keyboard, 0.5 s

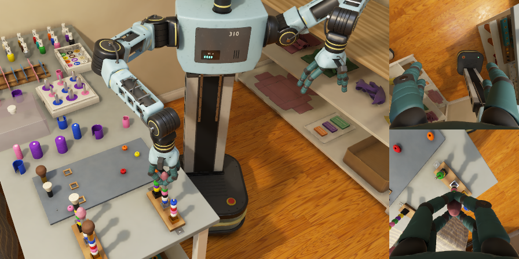R -58 910 771, 0 100 0, 98 0 -18, 0, tips 19 -5 131, 19 6 131, -19 6 131, -19 -5 130. L 427 715 995, 0 100 0, -99 0 -10, 112, tips 19 66 131, 19 -66 131, -19 -66 131, -19 66 131. Base. Camera 1076, 2 68 74, 100 -4 0

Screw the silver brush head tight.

R> e60
